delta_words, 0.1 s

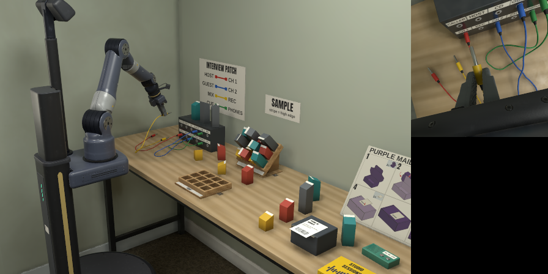R -239 690 2512, 33 91 26, 60 1 -80, 13. Base. Camera 884, 0 31 95, 100 1 0

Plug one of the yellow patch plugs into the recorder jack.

R right 28 down 44 away 5 tipnear 2 tipleft 3 close 13 B500500500
